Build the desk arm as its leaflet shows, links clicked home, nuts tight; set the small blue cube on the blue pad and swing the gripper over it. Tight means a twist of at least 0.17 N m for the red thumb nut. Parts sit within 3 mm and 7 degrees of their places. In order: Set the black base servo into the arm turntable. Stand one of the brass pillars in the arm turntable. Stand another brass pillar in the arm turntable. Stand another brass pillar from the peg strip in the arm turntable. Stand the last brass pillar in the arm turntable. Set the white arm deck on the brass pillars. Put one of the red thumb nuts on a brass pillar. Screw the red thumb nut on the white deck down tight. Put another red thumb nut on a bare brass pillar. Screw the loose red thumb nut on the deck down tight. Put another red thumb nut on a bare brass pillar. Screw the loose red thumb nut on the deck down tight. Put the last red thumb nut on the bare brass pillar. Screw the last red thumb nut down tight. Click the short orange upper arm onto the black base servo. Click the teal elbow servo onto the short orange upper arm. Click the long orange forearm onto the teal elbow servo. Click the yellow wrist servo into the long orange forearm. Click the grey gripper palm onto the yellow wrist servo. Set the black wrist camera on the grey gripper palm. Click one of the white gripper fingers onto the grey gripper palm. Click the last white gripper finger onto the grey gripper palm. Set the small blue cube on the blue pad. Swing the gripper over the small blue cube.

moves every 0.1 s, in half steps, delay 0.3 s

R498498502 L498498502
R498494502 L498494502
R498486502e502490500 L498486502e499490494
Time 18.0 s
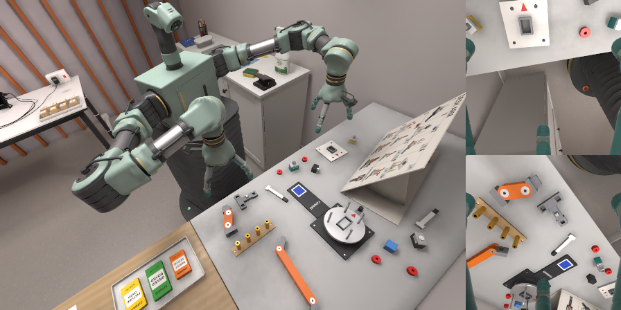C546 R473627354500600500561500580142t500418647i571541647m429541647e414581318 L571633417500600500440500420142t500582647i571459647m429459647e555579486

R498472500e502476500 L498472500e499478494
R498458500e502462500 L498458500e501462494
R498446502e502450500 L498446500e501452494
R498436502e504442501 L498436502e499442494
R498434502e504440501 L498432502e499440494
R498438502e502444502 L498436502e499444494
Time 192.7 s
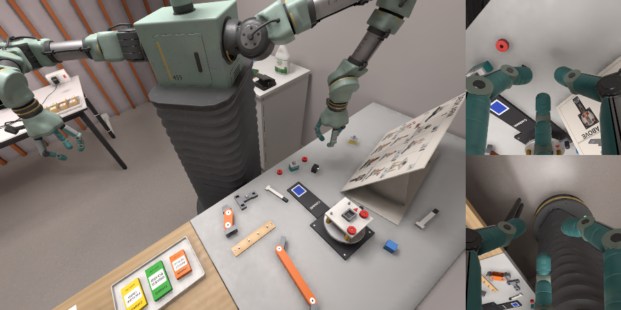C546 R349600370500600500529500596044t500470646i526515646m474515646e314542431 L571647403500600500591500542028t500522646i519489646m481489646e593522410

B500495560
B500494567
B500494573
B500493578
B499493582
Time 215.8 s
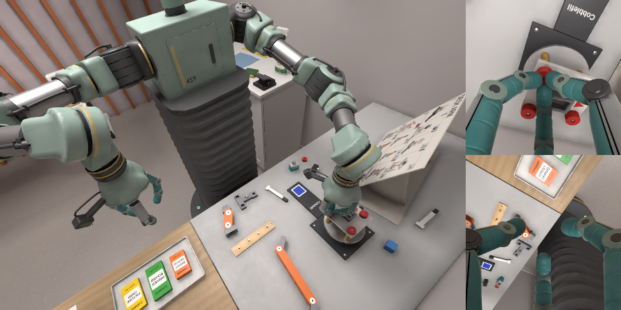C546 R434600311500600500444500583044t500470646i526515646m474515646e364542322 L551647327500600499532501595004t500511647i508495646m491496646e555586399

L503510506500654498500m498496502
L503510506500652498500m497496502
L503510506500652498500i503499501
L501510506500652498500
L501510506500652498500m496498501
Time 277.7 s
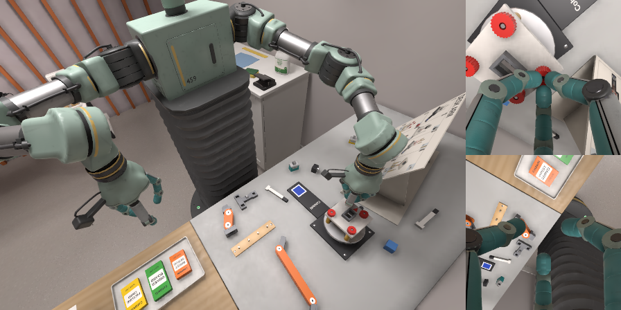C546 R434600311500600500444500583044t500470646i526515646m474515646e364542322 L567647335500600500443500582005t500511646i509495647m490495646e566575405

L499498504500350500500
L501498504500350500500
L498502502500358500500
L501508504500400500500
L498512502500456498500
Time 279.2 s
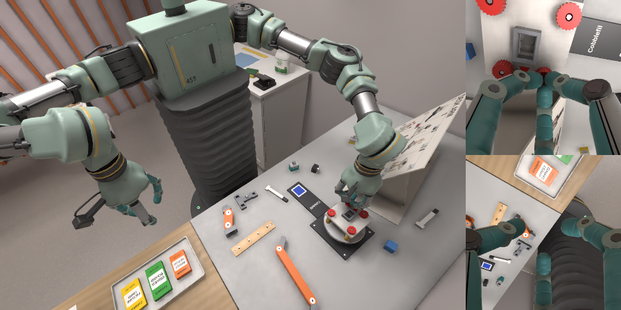C546 R434600311500600500444500583044t500470646i526515646m474515646e364542322 L567648335500600500413500548004t500511646i509495646m491496646e565575405

L499512504502654500500
L499512506502654500500
L499512506502654500500m499495502
L499512506502654502500m499494502
L499512506502654500500i502497502
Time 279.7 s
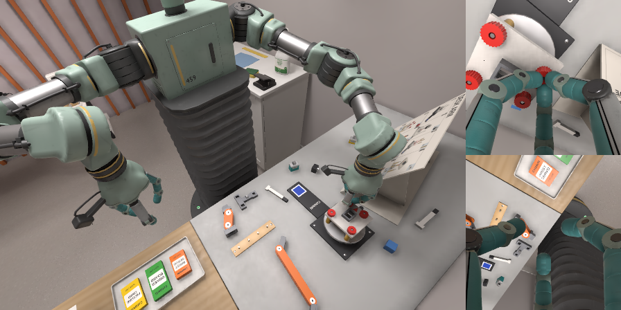C546 R434600311500600500444500583044t500470646i526515646m474515646e364542322 L567647335500600500505500600004t500511647i509496646m492497646e565578405

L499512506500652500500m498494502
L499512506500652500500
L499512506502652500500m498494502
L499512506502654500500m498494502
L499512506500654500500
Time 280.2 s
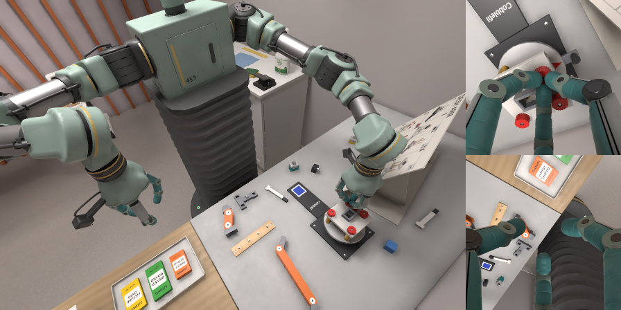C546 R434600311500600500444500583044t500470646i526515646m474515646e364542322 L567647335500600499592500538004t500511646i509495646m492496646e564581406

L499512506500654500500i503498502m497494502e493512497
L499512506500652500500
L499512506500652500500
L499512506500652500500i503499503
L499512508500654500500i503500503m497495503
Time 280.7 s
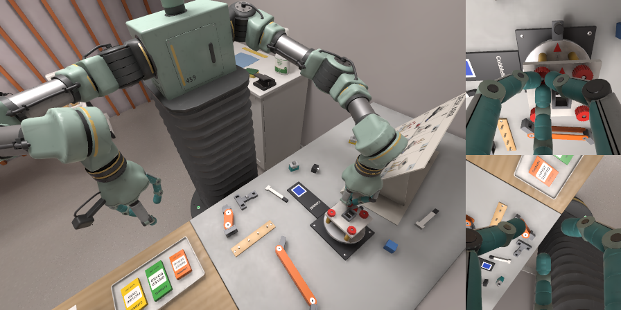C546 R434600311500600500444500583044t500470646i526515646m474515646e364542322 L567647335500600500575500433005t500511646i509494646m491494646e563582405

L499512508500646500500i504500503
L499514508502604500500
Li505500502m498496502
hold
L501514508500506500500i506501502
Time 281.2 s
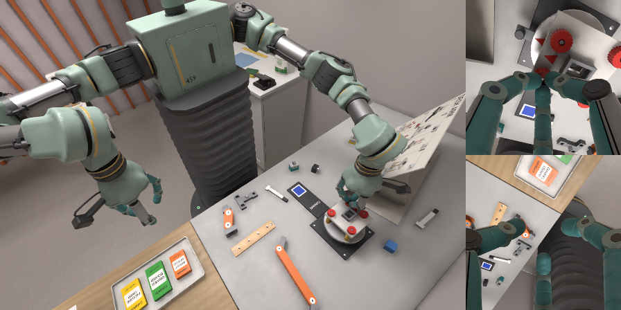C546 R434600311500600500444500583044t500470646i526515646m474515646e364542322 L567647335500600500475500403005t500511646i508494647m491494647e562584405

hold
Lm497496502
L501512506i506501502
L501506506
L501498506502492500500i507501502
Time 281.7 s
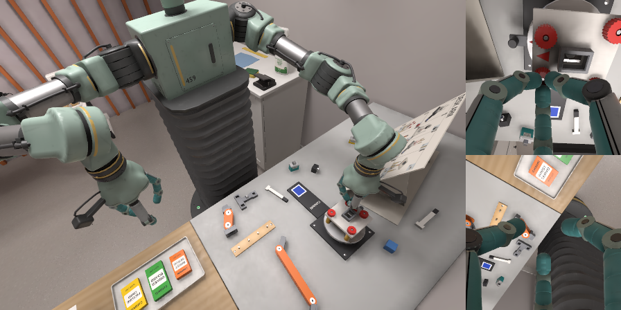C546 R434600311500600500444500583044t500470646i526515646m474515646e364542322 L567647335500600500462500408005t500511646i508494647m491494647e562584406

L501496506500452500500
L501494506500404500500
L499494506500368500500
L499496506500354500500i498499499m498500501e501486494
L499496504500350500500i496499498m500502499
L501496504500350500500i495499498m502503498
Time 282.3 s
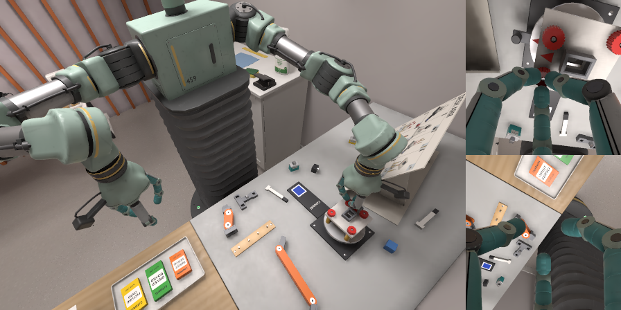C546 R434600311500600500444500583044t500470646i526515646m474515646e364542322 L567647335500600500495500400010t500511646i514496648m490491648e563583406

L501498504500350500500i497500499m502503498
L501498504500350500500
L501498504500350500500
L501496504500350500500
L501496504500350500500
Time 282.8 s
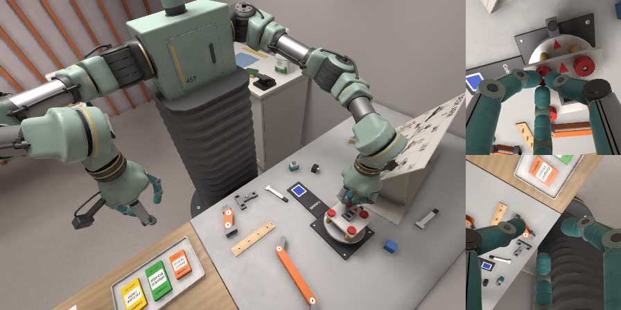C546 R434600311500600500444500583044t500470646i526515646m474515646e364542322 L567647335500600500587500451006t500511646i510494646m490494647e564581406

L501496504500350500500e501484492
L499496504500350500500
L498496502500350500500
L498498502500350500500
L500498502500350500500
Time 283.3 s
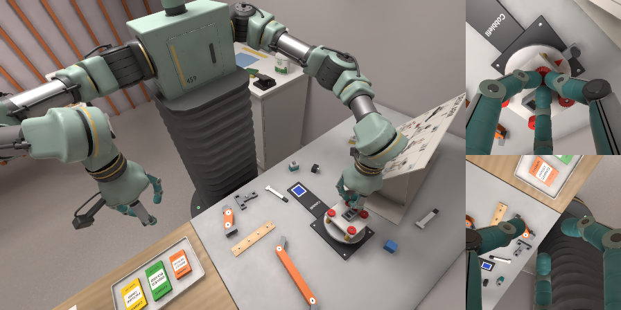C546 R434600311500600500444500583044t500470646i526515646m474515646e364542322 L567647335500600500582500557006t500511646i509495646m490494646e565578406

L501498504500350500500
L501496504500350500500
L499498504500350500500
L499502504500358500500
L499508504500400500500
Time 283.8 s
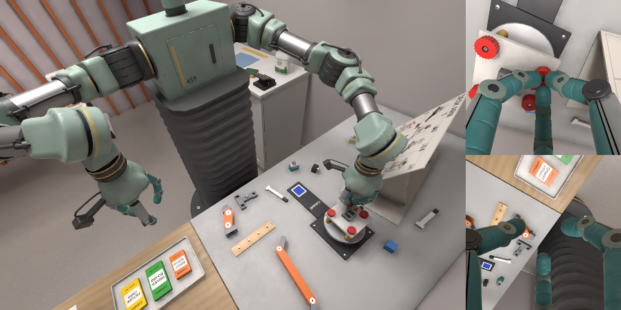C546 R434600311500600500444500583044t500470646i526515646m474515646e364542322 L567647335500600500484500599006t500511646i509495646m490494646e566576405

L501512504500454500500
L501512504500530500500e488510492
L501512506500586500500e491512493
L499512506500624500500i500498501m500500501
L499512506500636500500
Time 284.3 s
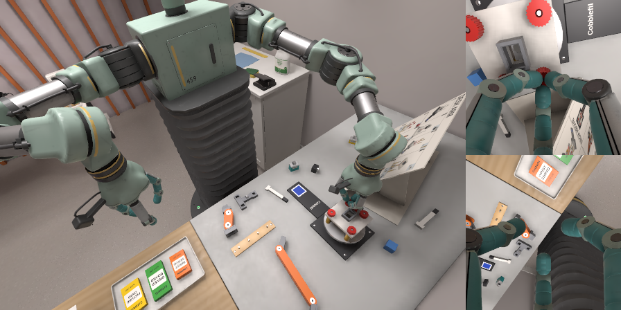C546 R434600311500600500444500583044t500470646i526515646m474515646e364542322 L567648335500600500420500561005t500511646i510496646m491495646e566574405

L499512506502640500500m500498502
L499512506502640500500i501498502m500497502
L499512506502642500500
L499512506502642502500i501498502m499496502
L499512506502642500500i502498502m499495502
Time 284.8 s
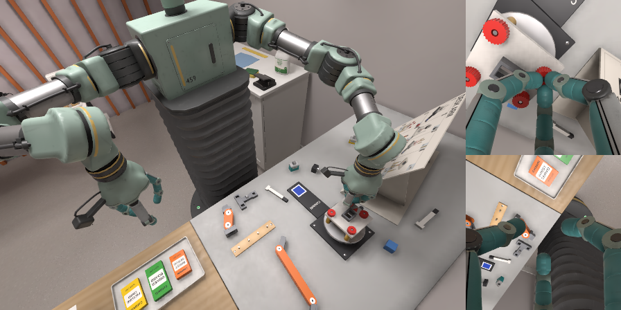C546 R434600311500600500444500583044t500470646i526515646m474515646e364542322 L567648335500600499497501600004t500511646i509495646m491497646e565577405

L499512506502640500500
L499512506500640500500
L499512506500640500500m499494502e493512497
L501512506500640500500m498494502
L501512506502632500500i503498502m498494502
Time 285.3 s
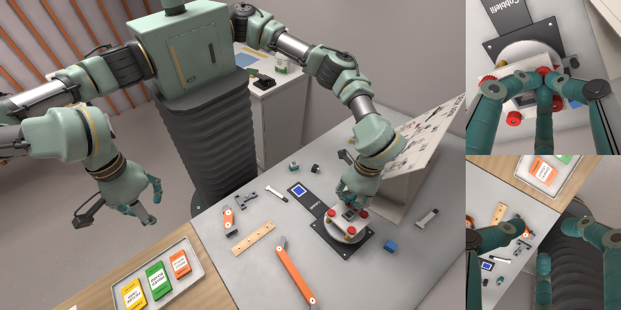C546 R434600311500600500444500583044t500470646i526515646m474515646e364542322 L567648335500600500584500554004t500510646i508495646m491497646e564580405

L501512506502594500500
L499512506500552500500m497495502
L499512506500518500500
hold
Li503500502
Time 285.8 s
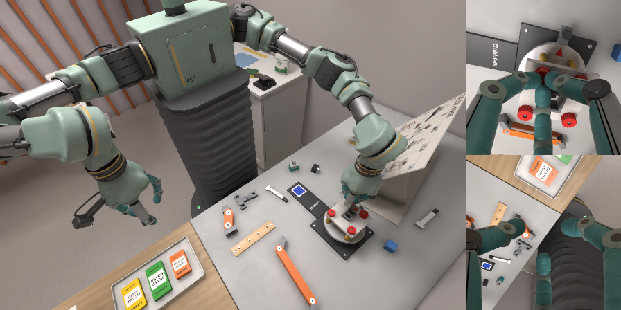C546 R434600311500600500444500583044t500470646i526515646m474515646e364542322 L567648335500600500595500469004t500510646i509494646m492495646e564580405

Lt500505500i508498502m492493502
L499506506t500511500i515494502m485489502
L499498506i517493502m483489502
Li517492502m486492501
Li510495502m499501499
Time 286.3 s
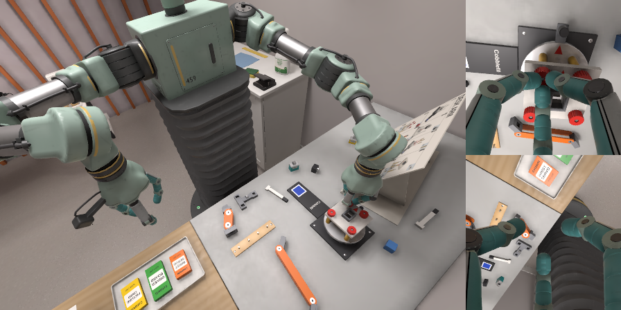C546 R434600311500600500444500583044t500470646i526515646m474515646e364542322 L567648335500600500594500465012t500515646i510494645m489491646e564581405

Li498500500m504504499
Li494502499m505505499
hold
hold
hold
